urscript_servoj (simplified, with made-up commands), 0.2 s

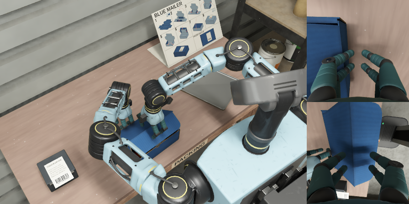R joints 104 -1 -108 86 102 -72 -104, 423 83 192, 6 1 -100, -99 -12 -6, 54, tips 19 -35 131, 19 35 131, -19 35 131, -19 -35 131. L joints 86 20 -110 63 93 -67 -129, 583 132 79, 7 1 -100, 99 12 7, 16, tips 19 16 131, 19 -16 131, -19 -16 131, -19 16 131. Torso joints 746. Base. Camera -154 451 1193, 53 -34 -78, -55 -84 0
right: servoj([1.8208, -0.0114, -1.8869, 1.5044, 1.7840, -1.2651, -1.8110])
right: rq_move(132)
right: set_thumb([0.019, -0.035, 0.131])
right: set_index([0.019, 0.035, 0.131])
right: set_middle([-0.019, 0.035, 0.131])
right: set_ring([-0.019, -0.035, 0.131])
left: servoj([1.4951, 0.3404, -1.9118, 1.0960, 1.6168, -1.1701, -2.2454])
left: rq_move(219)
left: set_thumb([0.019, 0.016, 0.131])
left: set_index([0.019, -0.016, 0.131])
left: set_middle([-0.019, -0.016, 0.131])
left: set_ring([-0.019, 0.016, 0.131])
set_torso([0.746])
set_base([0.000, 0.000, 0.0000])

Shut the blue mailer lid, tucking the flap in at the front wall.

right: servoj([1.8109, -0.0209, -1.9454, 1.5570, 1.6628, -1.1772, -1.7227])
right: rq_move(130)
right: set_index([0.019, 0.035, 0.132])
right: set_ring([-0.019, -0.035, 0.132])
left: servoj([1.4939, 0.3423, -1.9167, 1.1046, 1.6097, -1.1642, -2.2375])
left: rq_move(212)
left: set_thumb([0.019, 0.016, 0.130])
left: set_index([0.019, -0.019, 0.132])
left: set_middle([-0.019, -0.020, 0.132])
